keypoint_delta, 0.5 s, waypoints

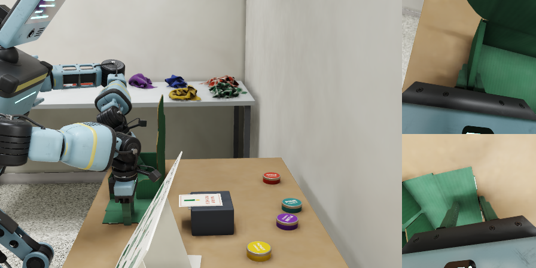R -207 566 1143, 0 99 11, 0 11 -99, 48. L -211 558 1512, 51 86 1, 2 0 -100, 9. Base. Camera 582, 0 28 96, 100 1 0

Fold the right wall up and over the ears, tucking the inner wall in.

R501472517500499498500500508 L500511500504498509504498491 B500500500
